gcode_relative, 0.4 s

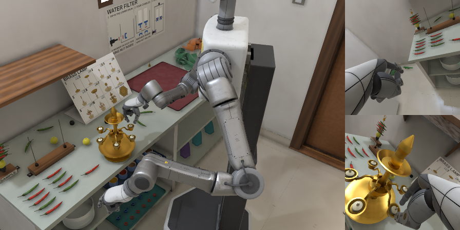R 468 -4 168, 2 0 -100, 100 -6 2, 9, tips 16 33 134, 16 68 136, 7 48 79, -10 43 71. L 344 563 203, 0 0 -100, -99 -17 0, 0, tips 27 -85 102, 31 -119 131, 6 -43 70, -11 -41 64. Base. Camera 26 1246 1189, 14 -79 -60, -98 -20 2

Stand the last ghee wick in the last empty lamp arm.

T1 G91 G1 X-12.2 Y-62.7 Z34.9 A0.0 B0.2 C-1.9 S31.0
T1 M100 (thumb) -1.4 -10.8 0.0
T1 M100 (index) 0.3 11.2 0.0
